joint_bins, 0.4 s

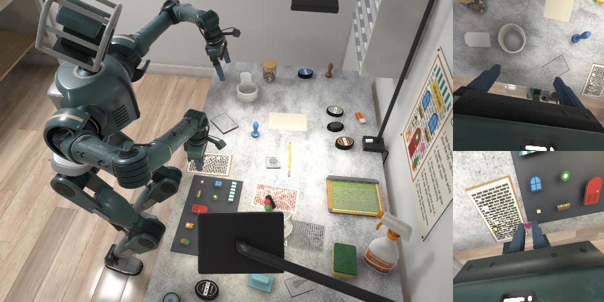R joints 111 31 -111 112 103 -75 -104, 399 -100 67, 0 -1 -100, 1 -100 1, 15. L joints 108 72 -86 119 -86 96 48, 414 312 183, 27 0 -96, 0 -100 0, 110. Torso joints 264. Base. Camera 663 -948 1086, -13 67 -73, 98 18 -2

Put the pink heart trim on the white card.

124 110 131 125 128 133 139 23 128 128 128 128 128 128 128 255 128 128 128 128
